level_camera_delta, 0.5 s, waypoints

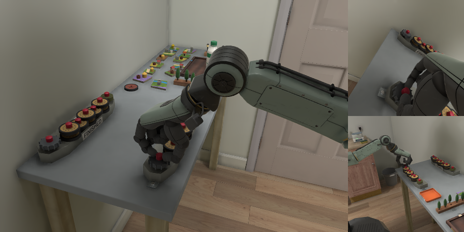R -19 410 509, 0 100 0, -87 0 50, 6, tips 22 38 129, 24 71 130, 8 54 76, -13 52 67. Base. Camera 1198, 2 51 86, 100 -3 0

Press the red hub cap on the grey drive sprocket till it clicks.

R510487497500500500503t500499500i499505500m500498509r500497508
